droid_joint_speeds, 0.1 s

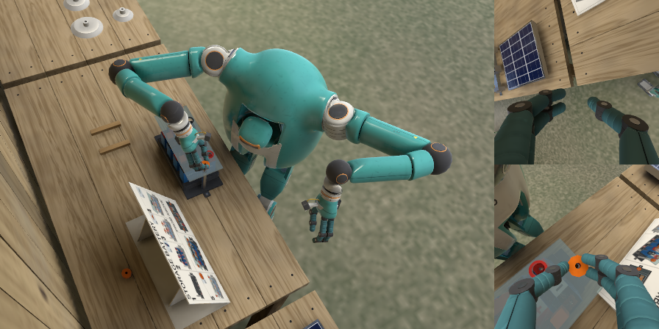R joints 60 68 -36 134 -78 76 -122, 315 -103 181, -3 51 -86, 95 27 13, 19, tips 0 -19 144, 12 15 145, -12 19 146. L joints 88 105 -66 140 -94 78 -81, 374 337 225, 41 12 -90, -68 -62 -39, 31, tips 0 25 145, 12 -24 146, -12 -24 146. Torso joints 481. Base. Camera 1033 285 1493, -51 -17 -84, -47 87 11

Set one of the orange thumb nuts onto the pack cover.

[-0.05, -0.01, -0.04, 0.03, -0.11, -0.03, -0.01, 0.97, 0.000, 0.000, 0.000, 0.000, 0.000, 0.000, 0.000, 0.000, 0.000, 0.00, 0.00, 0.00, 0.00, 0.00, 0.00, 0.00, 0.75, 0.000, 0.000, 0.000, 0.000, 0.000, 0.000, 0.000, 0.000, 0.000, 0.000, 0.000, 0.000, 0.00]
